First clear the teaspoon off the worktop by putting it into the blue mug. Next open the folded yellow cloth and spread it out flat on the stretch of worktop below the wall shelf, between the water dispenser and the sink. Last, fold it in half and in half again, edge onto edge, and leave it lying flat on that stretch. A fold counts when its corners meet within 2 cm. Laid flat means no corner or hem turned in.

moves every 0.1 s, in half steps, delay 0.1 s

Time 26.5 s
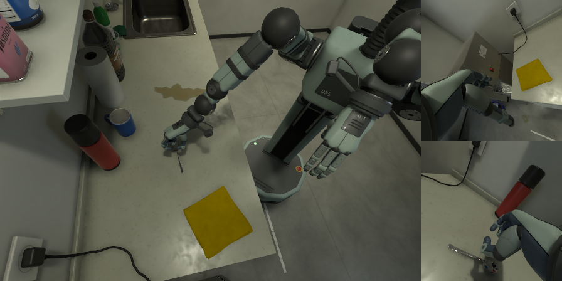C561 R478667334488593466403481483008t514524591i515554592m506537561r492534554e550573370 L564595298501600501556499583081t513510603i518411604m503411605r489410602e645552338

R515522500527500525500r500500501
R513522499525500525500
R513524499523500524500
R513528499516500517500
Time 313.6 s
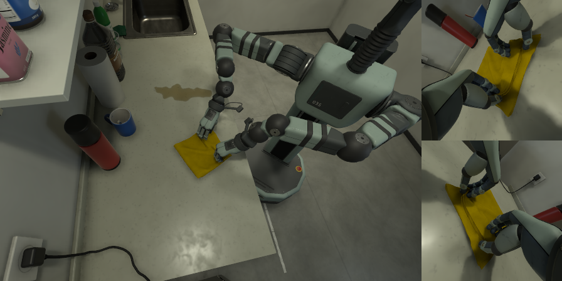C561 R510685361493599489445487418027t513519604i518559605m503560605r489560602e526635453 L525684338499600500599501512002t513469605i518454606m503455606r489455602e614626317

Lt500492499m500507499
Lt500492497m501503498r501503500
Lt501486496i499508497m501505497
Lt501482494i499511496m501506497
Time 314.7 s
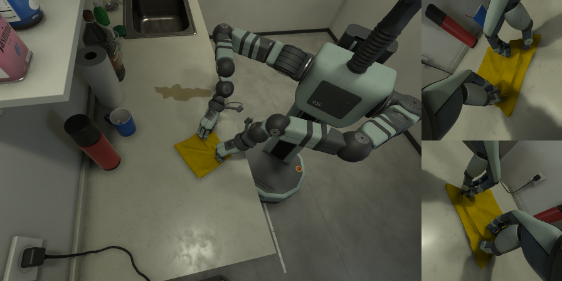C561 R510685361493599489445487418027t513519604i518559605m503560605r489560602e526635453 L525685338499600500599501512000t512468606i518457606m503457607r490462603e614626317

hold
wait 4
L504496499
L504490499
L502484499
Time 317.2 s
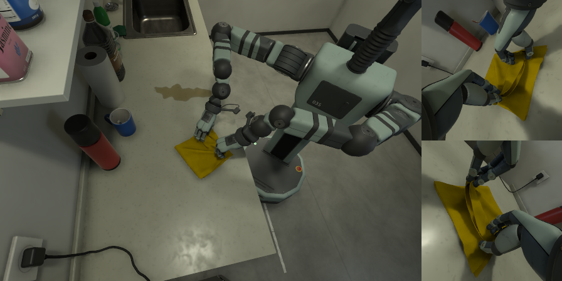C561 R507685358495600493445491417027t513519604i518559605m503560605r489560602e524631450 L524675337499600500599501512000t512468606i518457606m503457607r490462603e614620319

R502498499505500497500
hold
Rt500501500i500499500m500499500r500497500
Rt500504500i500495500m500495500r500494500
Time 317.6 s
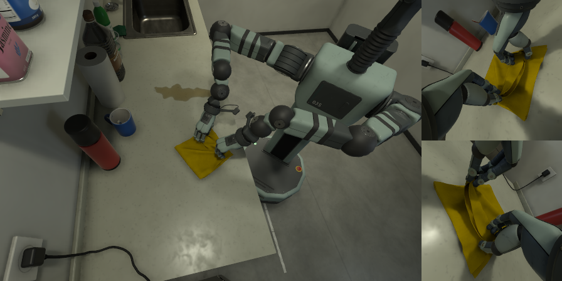C561 R507685358498600496445496417027t513519604i518559605m503560605r489560602e522628447 L524675337499600500599501512000t512468606i518457606m503457607r490462603e614620319

hold
Rt500504500i500495500m500495500r500494500
Rt500504500i500495500m500495500r500494500
Ri500495500m500495500r500494500
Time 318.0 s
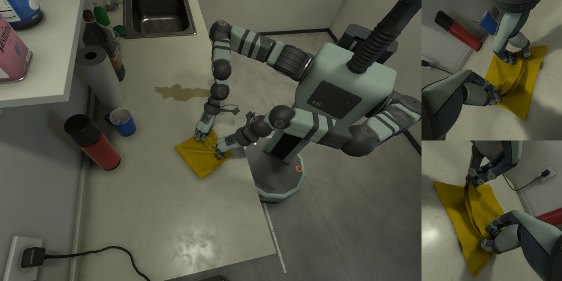C561 R507685358498600496445495417019t513523604i518555605m503555605r489554603e522628447 L524675337499600500599501512000t512468606i518457606m503457607r490462603e614620319

Rt500504500i500495500m500495500r500494500
Rt499504500i500495500m500495500r500494500
Rt499504500i500495500m500495500r500494499
Rt500504500i500494500m500495500r500494499
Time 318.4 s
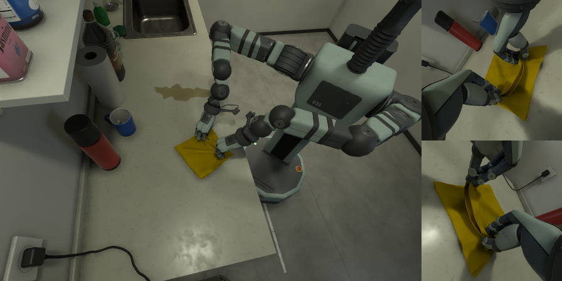C561 R507685358497600496445495417009t513527604i518549606m503549605r489547603e522628447 L524675337499600500599501512000t512468606i518457606m503457607r490462603e614620319

Rt500505500i500494500m500495500r500494500
Rt500505500i500493499m500495500r500495500
Rt500506500i500493498m500494500
Rt500508499m500494499
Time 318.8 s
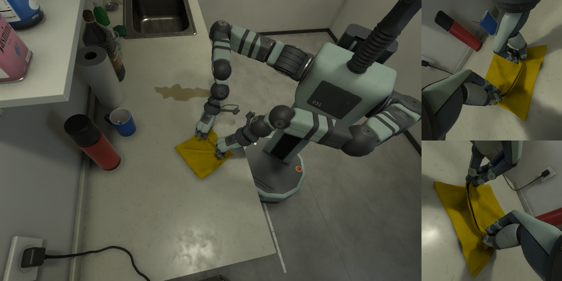C561 R507685358497600496445495417001t513530605i518543606m503543606r489539602e522628447 L524675337499600500599501512000t512468606i518457606m503457607r490462603e614620319

Rt500508497i499495498m500497498
Rt501514495i498492496m501495497
Rt501518494i498489496m501494497
hold
R504500501
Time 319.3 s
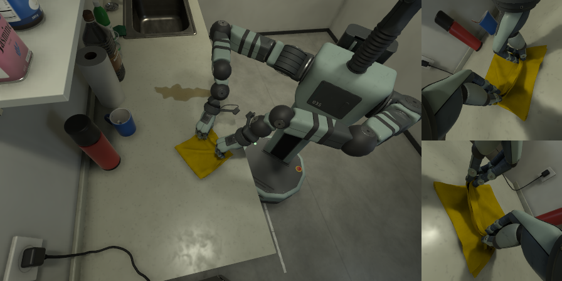C561 R507685358497600496445495417000t512530605i518542605m503542606r489538602e522628447 L524675337499600500599501512000t512468606i518457606m503457607r490462603e613620319

hold
hold
R502500500
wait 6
R502496500
R502490500
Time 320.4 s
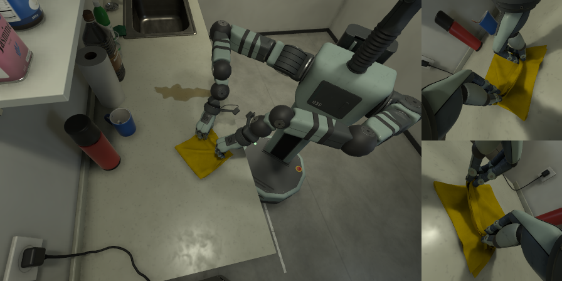C561 R507685358497600496445495417000t513530606i519542606m503542607r489538602e522628447 L524675337499600500599501512000t512468606i518457606m503457607r490462603e613620319

R504482501
R504476501
R504472501
R501470502
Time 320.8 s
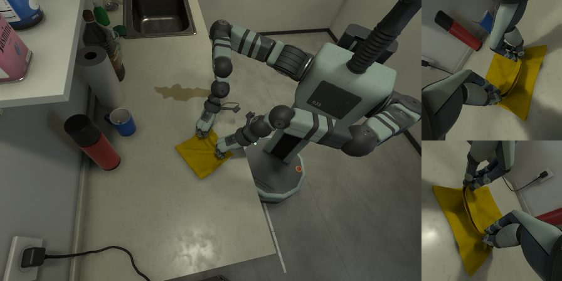C561 R507681358498600496445495417000t513530606i519542606m503542607r489538602e522627447 L524675337499600500599501512000t512468606i518457606m503457607r490462603e614620319

R501470502
R501474502
R501484502
hold
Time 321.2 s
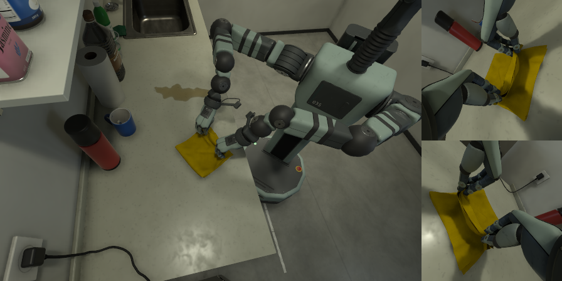C561 R507676359498600496445495417000t513530606i519542606m503542607r489538602e522626447 L524675337499600500599501512000t512468606i518457606m503457607r490462603e614620319

hold
hold
R488478491495500505500 L488478491499500512500
R471456482492500508500 L474458479496500524500
R463442476490502508500 L466448471497500530500e511502480
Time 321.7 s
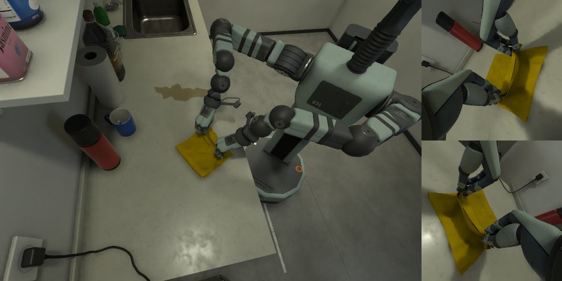C561 R505674358496600495445494417000t513530606i519542606m503542607r489538602e522626447 L523674336496600500599504512000t512468606i518457606m503457607r490462603e614620318

R457440473487502509500 L461446465496500532500e511506482
R454442470485502511500 L457448464496500532500
R454444472485504509500 L455450466496500532500
R455446474487504509500 L456452468497500530500
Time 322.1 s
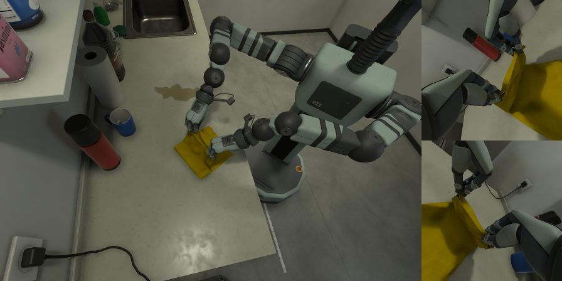C561 R496662352490598486445483419000t513530606i519542606m503542607r489538602e522622445 L513663329474596497596527512000t512468606i518457606m503457607r490462603e617620314

R459448475487504509500 L462456470497500528500
R470456480490502508500 L473462477497500522500
R483464487492502506500 L484470483499500514500
R491466494495500505500 L490470491499500510500
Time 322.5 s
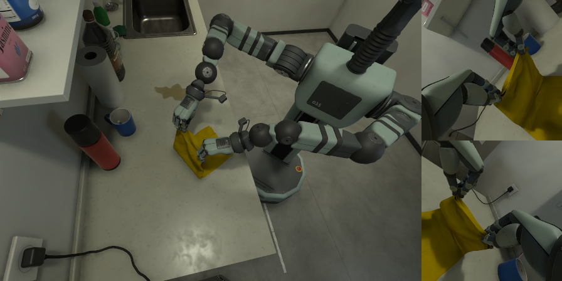C561 R486652346484596478444473422000t513531606i519542606m503542607r489538602e522618442 L503653323455589494589545511000t512468606i518457606m503457607r490462603e617620314

R495466495495500503500 L495472495498500508500
R499478498 L498482500
L502494500500500502500
hold
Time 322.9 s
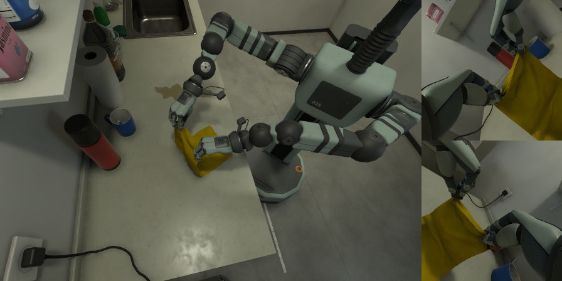C561 R484646345482595475444469423000t513531606i519542606m503542607r489538602e522616441 L501648321451587494586550510000t512468606i518457606m503457607r490462603e616619315

hold
R504498501
hold
L506498501
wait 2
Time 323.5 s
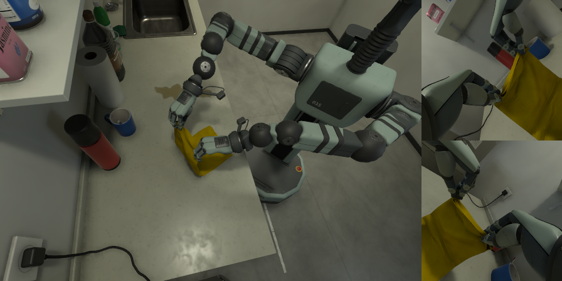C561 R484646345482595475444469423000t513531606i519542606m503542607r489538602e522616441 L501648322450587494586550510000t512468606i518457606m503457607r490462603e617619314

hold
R523506514 L522502512500500498500
R543512527500498502500 L541508525501500496500e517504473
R555518537500496502500 L552512532501498494500
R557522537 L554518532501500494500
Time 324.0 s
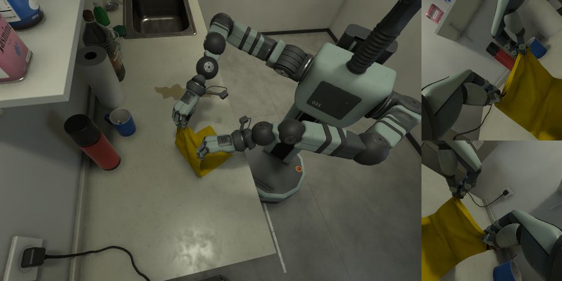C561 R488648347482595475445469423000t513531606i519542606m503542607r489538602e522619444 L504649324452587494587549511000t512468606i518457606m503457607r490462603e619619311

R553530536 L552528532501500494500
R549534533498500501500 L550536531502500492500
R548540531 L548540531502500492500
R546544530 L546544530500500494500e510522486
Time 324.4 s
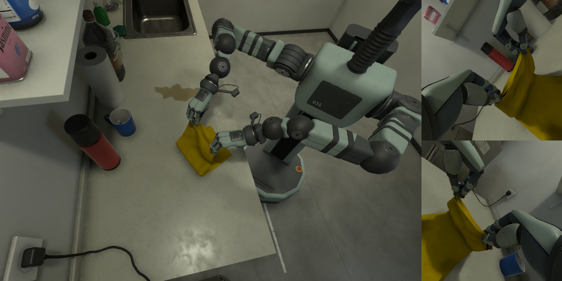C561 R499654355481595473446467423000t513531606i519542606m503542607r489538602e525629451 L515655331456590495589544511000t512468606i518457606m503457607r490462603e623620306

R543548527 L543548527500500494500
R537552524 L539548524501500494500
R533554523 L534548521
R530554520 L531548518501500496500
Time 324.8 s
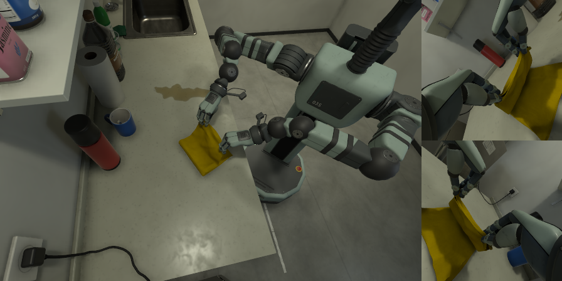C561 R508665360481594473446467423000t513531606i519542606m503542607r489538602e528640457 L524665336460591495591540512000t512468606i518457606m503457607r490462603e625624303

R525546517498500501500 L525544515501500496500
R521540514 L522538512501500496500
R517536513 L520536511e499526496
R516532510 L518532511
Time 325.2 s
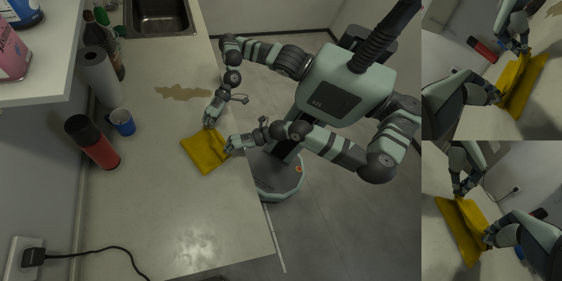C561 R512674364480594472446466423000t513531606i519542606m503542607r489538602e534651462 L529674339462592495592538512000t512468606i518457606m503457607r490462603e626628301

R511518505 L511520505
hold
hold
hold
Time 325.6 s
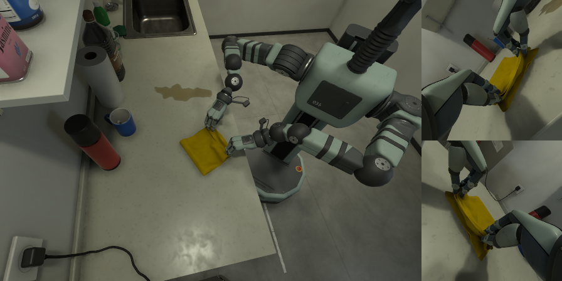C561 R515680365480594472446466423000t513531606i519542606m503542607r489538602e538655464 L531680341463593495592538512000t512468606i518457606m503457607r490462603e626631301

hold
hold
R501498502 L500496500
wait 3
R503504505 L506506501
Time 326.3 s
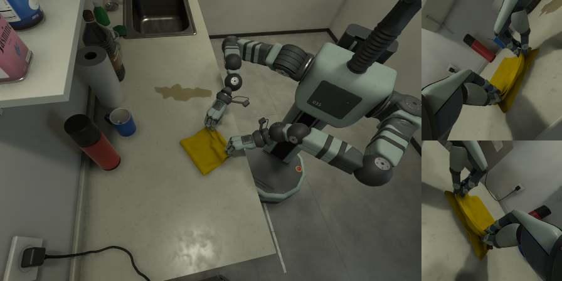C561 R514680365480594472446466423000t513531606i519542606m503542607r489538602e538655464 L531680341463593495592538512000t512468606i518457606m503457607r490462603e626631301

R504510507e516530502 L507512504
R506514510e522552495 L509516506499500498500
R506514510e525566484 L509514506t502483494
R502508509t501511496i499495498m500498498r500505501e522576469 L507510504500500500500t501489496i499506498m501502498r499496500
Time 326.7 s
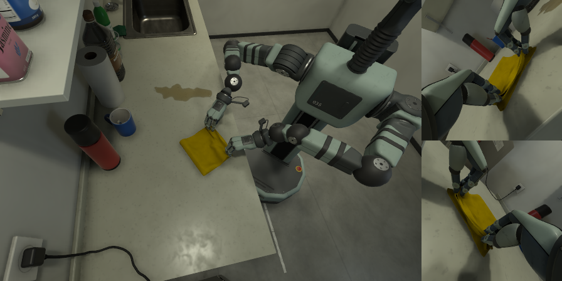C561 R515682366480594472446466423000t513531606i519542606m503542607r489538602e541661464 L531681341463593495592538512000t512468606i518457606m503457607r490462603e626632301

R501500502t500501498i499506500m500507498r500509500e514574452 Lt501500498i500495500m501493499r499490500
Rt500493499i499512500m500511500r500516500e505548462 Lt501508498i500489499m501487500r500486500
Rt499491499i499512499m501513499r500511500 Lt500509499i500487499m500489499r500487500
Rm500508500r500507500 Lt500509500i500489499m500493499r500491500
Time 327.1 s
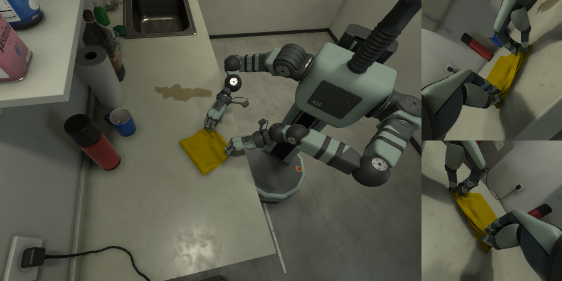C561 R515683367481594472447466423005t513530604i518548606m503548605r489547602e545675456 L532683342463593495592537512005t513469605i518453607m503451606r489453602e626633301

Ri500503500r500504500 L503496503t500504500i500495499
Rt500499500r500503500 Li500499500m500499500
hold
hold
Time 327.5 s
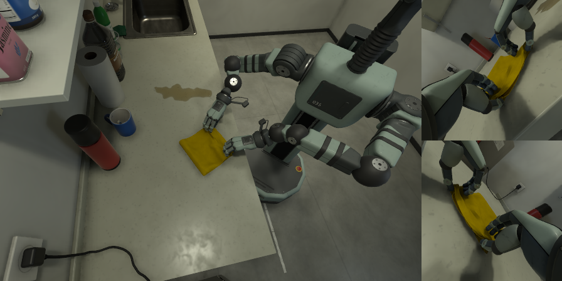C561 R515684367481594472447466423020t512523604i518556605m503556605r489555602e544675456 L532683342463593495592537512020t513477604i518444605m503444605r489444602e626633301

L504498501
hold
hold
hold
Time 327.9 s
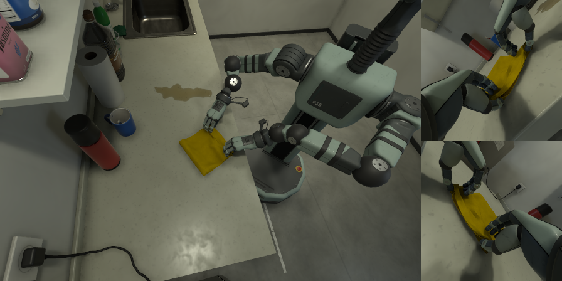C561 R515684367481594472447466423020t512523604i518556605m503556605r489556602e544675456 L532683342463593495592537512020t513477604i518444605m503444605r489444602e626633301

Rt500497500i500504500m500503500r500504500 Lt500504500i500496500m500496500r500496500
Rt500493500i500507500m500507500r500507500e499494506 L502496500t500508500i500493500m500493500r500492500
Rt500490500i500510500m500510500r500510500 Lt500510500i500490500m500490500r500491500
Rt500490500i500509500m500509500r500509500 Lt500509500i500491500m500491500r500491500
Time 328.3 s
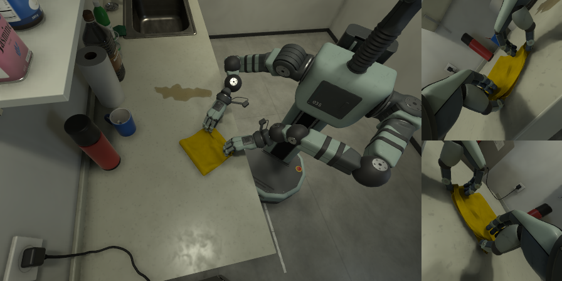C561 R515684367481594472447466423026t512520604i518559606m503559605r489559602e544674457 L532683342463593495592537512027t513480604i518440605m503441605r489440602e626633301

Li500495500
hold
hold
hold
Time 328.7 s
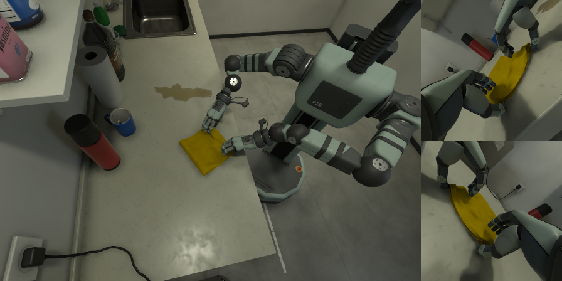C561 R515684367481594472447466423044t512511604i518568606m503568605r489568602e544674457 L532683342463593495592537512044t513489604i518432605m503432605r489432602e626633301

R502496500 L504498501
R502494500e497502495 L506496501
R501492502e497510487 L506494501
R501494502e499518479 L506492501
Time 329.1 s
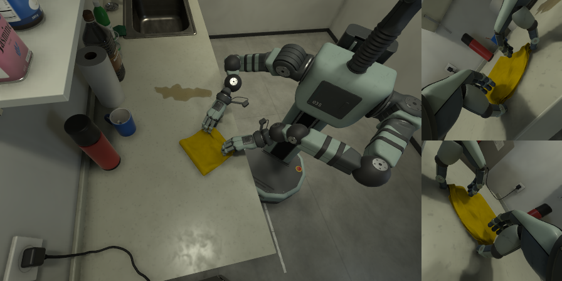C561 R515683367481594472447466423045t512511604i518568606m503568605r489568602e544674457 L532683342463593495592537512045t513489604i518432605m503432605r489432602e626633301

R502494500e500518477 L506492501
R502494500e497512481 L504494501
R502488500502498499500e481486493 L501490502501500496500
R504482501510496494500e456442510 L500482502501500488500
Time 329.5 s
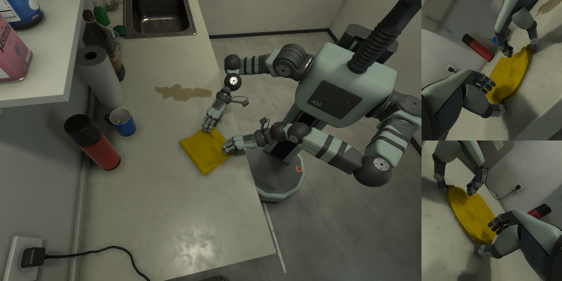C561 R515682367481594472447466423045t512511604i518568606m503568605r489568602e544677453 L533681342463593495592537512045t513489604i518432605m503432605r489432602e626632301

R504476499515494491500e442402516 L498474501501502482500
R502472499517494490500e441386512 L498472500502502478500
R503472497517494490500e451390506 L500474500503500478500
R503476497515494489500e466406497 L500476498503500478500
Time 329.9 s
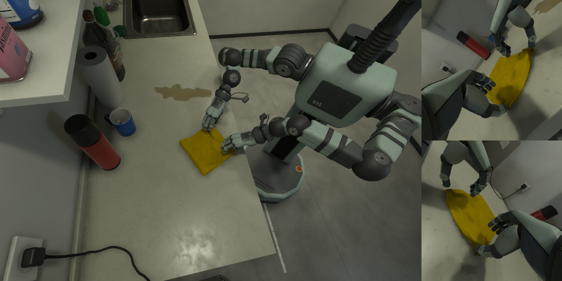C561 R515678367487597480448476418045t512511604i518568606m503568605r489568602e533660455 L532677343475597496596525511045t513489604i518432605m503432605r489432602e623627304

R502484499512496493500 L502482499502500484500
R502490500 L502490500
hold
hold
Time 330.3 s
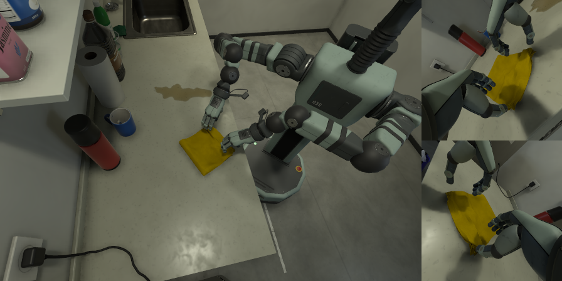C561 R515675367493599488449486415045t512511604i518568606m503568605r489568602e528645455 L533674342486599498598514512045t513489604i518432605m503432605r489432602e620623308

hold
R489500487503504495500t500504500i500497500m500496500r500496500 L482500491498500508500t500496500i500504500m500503500r500504500
R470502474507508489500t500506500i500495500m500495500r500495500 L458502479498500516500t500492500i500507500m500507500r500507500
R457506464509510488500i500495500m500495500r500495500 L442504469497498520500t500489500i500510500m500510500r500510500
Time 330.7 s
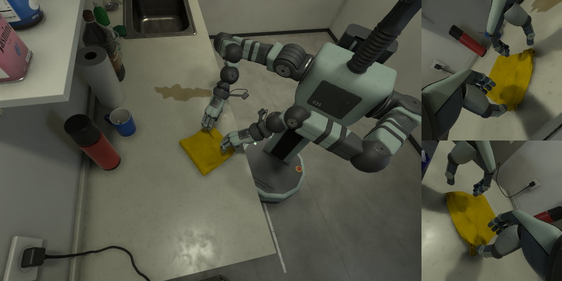C561 R514674366494599489448488415043t512511604i518567606m503567605r489567602e527642454 L531674342484599498598516512043t513489604i518433605m503432605r489432602e620623308

R454506460509510488500t500505500i500495500m500496500r500496500e481402462 L437504463497498522500t500489500i500511500m500511500r500511500
R453504459510510486500i500498500m500499500e481412444 L435504465498500524500t500497500i500505500m500505500r500506500
R454506460512510486500t500499500i500498500m500499500 L437504465498500524500t500497500i500504500m500505500r500504500
R456506462510510486500t500499500 L438504468496500524500t500501500m500501500
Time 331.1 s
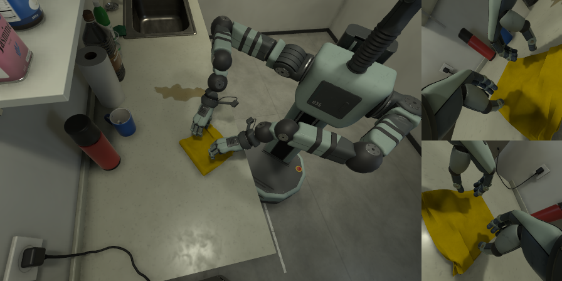C561 R504676358503600497441500419031t512517604i518561606m503562605r489562602e522622446 L516675335469595496594531512021t513478604i518445605m503444605r489444603e619627309

R461506467509510488500t500504499i500496499m500498499 L443506471497500522500t500495499i500504499m500502499e480534522
R471508476506508491500t500501500i500500499m500499500 L458508479498500516500t500498500i500501500m500501500
R484510483503504497500i500501500 L476510488499500510500t500499500i500501500
R492512492502502499500t500499501 L491512496t500496499i500503499m500502500
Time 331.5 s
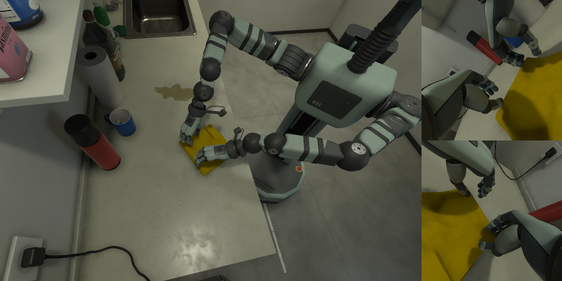C561 R495678351513599504436511424028t512519604i518559605m503560605r489561602e520611432 L503677328456590494589545511016t513475604i518448605m503446605r489446603e615633314

R497514497 L499514498t500501500i500499500m500500501
R500516500 L500516498500500502500t500500501m500500501
R502518500 L502518500m500499500
R502510500 L502510500m500500499
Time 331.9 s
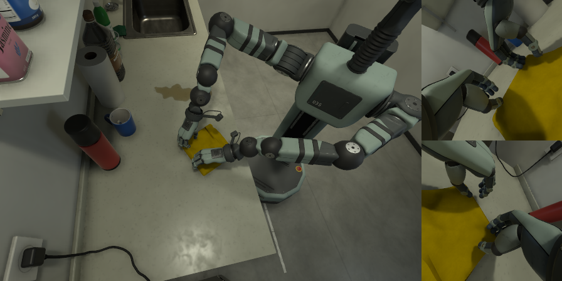C561 R493681350513599505435513425030t512518605i518561605m503561605r489561602e520610429 L501680327453588494588547511016t513475604i518447605m503446606r489446603e615636315

R500502500 L500502498
R498498500 L499498498
R497498497 L499498498
R497500497 L497500497
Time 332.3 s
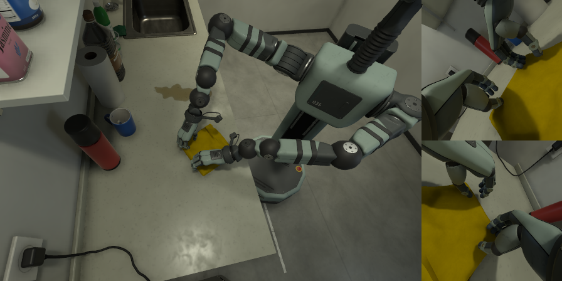C561 R493683350513599505435512425030t512518605i518561605m503560605r489561602e519611429 L500681327453588494587547511016t513475605i518447605m503446605r489446603e614637316

R497500497 L497500495
R499498498 L497498495
R500496498
L502498500
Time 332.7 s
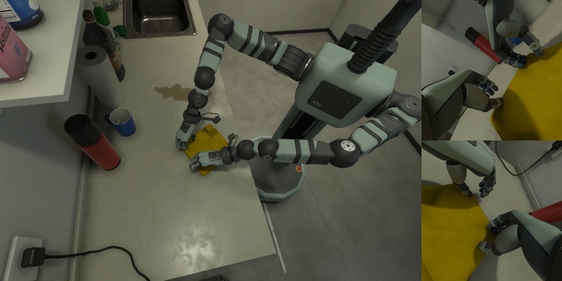C561 R491683349513599505435512425030t512518605i518561605m503560605r489561602e519611428 L499682326453588494588547511016t513475605i518447605m503446605r489446603e613637318

R502498500
hold
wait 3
L506498501
hold
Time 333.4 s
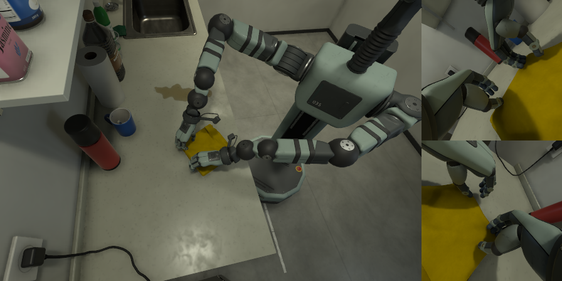C561 R491683349513599505435512425030t512518605i518561605m503560605r489561602e519611427 L499682326453588494588547511016t513475605i518447605m503446605r489446603e613637318

hold
hold
R507480498500494502500 L515480506497506495500t500503499i500497500m500497500r500497500
R510466494499484504500 L526466511494512490500t500507499i500494500m500494500r500494500
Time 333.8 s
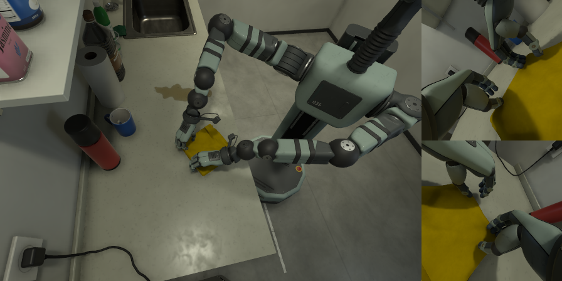C561 R491683349513599505435512425030t512518605i518561605m503560605r489561602e519611427 L499682326453588494588547511016t513475605i518447605m503446605r489446603e613637318

R515468491500476506500 L540468512491518485500t500507500i500494500m500494500r500494500
R519482488502470507500 L551482511490522483500
R520492485502468509500 L555492510488526481500e523472473
R523496483500468508500 L558496508489526479500e518474478
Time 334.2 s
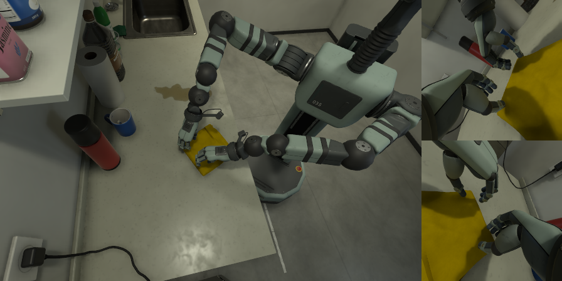C561 R494678347508599507451510414030t512518605i518561605m503560605r489561602e520608428 L508677328463593494593537495029t513482605i518440605m503440605r489439603e617629312

R523496481500468508500 L559496511489526479500
R525494482500466506500 L561494511488526481500
R525496482502466507500 L561496511488524481500
R525496482502468509500 L560498509488524481500
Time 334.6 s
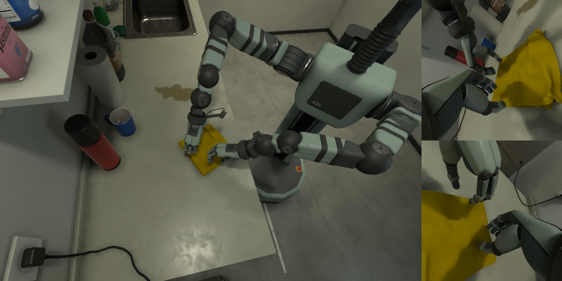C561 R497677343501600509470509405030t512518605i518561605m503560605r489561602e520607426 L519676330474596492594524476030t513482605i518440605m503440605r489439603e621623307

R525496482500468508500 L558498508489526479500
R525498484500468506500 L557498510489526479500
R520500485500470506500 L553500511488524481500
R520502485500472506500 L547506512490522483500
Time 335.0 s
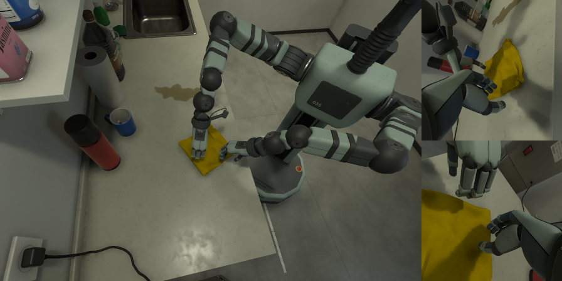C561 R502677339493599509493508401030t512518605i518561605m503560605r489561602e520606423 L532676332487598487590507458030t513482605i518440605m503440605r489439603e625616305

R521508483501480504500 L534512511493516488500e495502503
R519516480501486504500 L522518512496510491500e493508504
R516520479500490502500 L514524512498506493500e490512506
R515520483500492502500 L508524510497506495500e490510508
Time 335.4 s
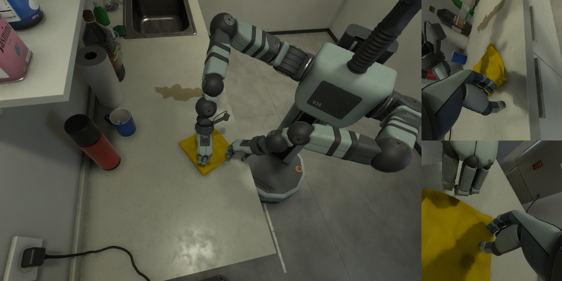C561 R506680334488599508510509401030t512518605i518561605m503560605r489561602e520605418 L539679334495598483584495446030t513482605i518440605m503440605r489439603e625614305

R511510490 L506514508
hold
L504498501
hold
